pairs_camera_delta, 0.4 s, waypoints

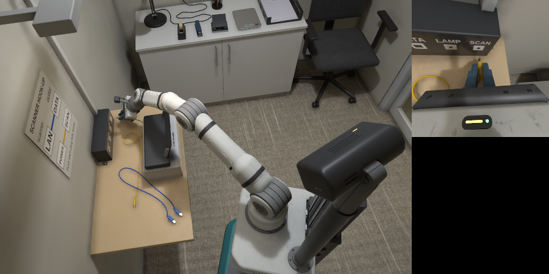R -424 -104 1536, -63 34 70, -14 -93 33, 10. Base. Camera 1246, -7 -56 -83

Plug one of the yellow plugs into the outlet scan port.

position x=-7 y=+3 z=+2 rotation rx=+0.2 ry=-0.2 rz=+0.2 grip=-10 | base forward=+0 left=+0 turn_left=+0.0
